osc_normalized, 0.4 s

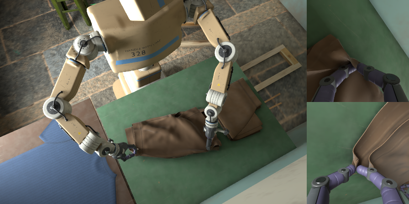R 503 -291 33, 26 46 -85, -39 85 35, 0, tips 0 -12 145, 0 5 145. L 652 78 42, 62 -25 -74, 46 -65 60, 0, tips 0 5 144, 0 -8 148. Base. Camera 635 -254 1159, -29 15 -94, 44 90 1

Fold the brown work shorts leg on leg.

[0.000, 0.000, 0.000, 0.000, 0.000, 0.000, 0.57, 0.000, -0.054, 0.015, 0.000, 0.084, 0.024, 0.000, 0.000, 0.000, 0.000, 0.000, 0.000, 0.57, 0.000, 0.064, 0.013, 0.000, -0.094, 0.022, 0.000, 0.000, 0.000]
